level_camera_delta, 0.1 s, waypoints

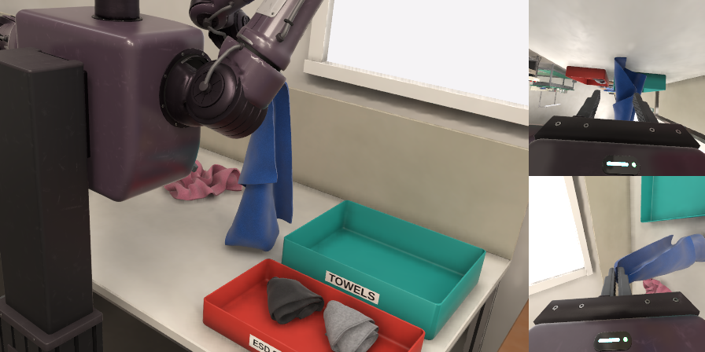R 53 295 1248, 49 58 65, -34 82 -46, 4. L -162 579 1369, 70 47 -54, 61 0 79, 60. Base. Camera 1551, 3 39 92, 100 -8 0

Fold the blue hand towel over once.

R500500500500500500498 L499500500 B500500500
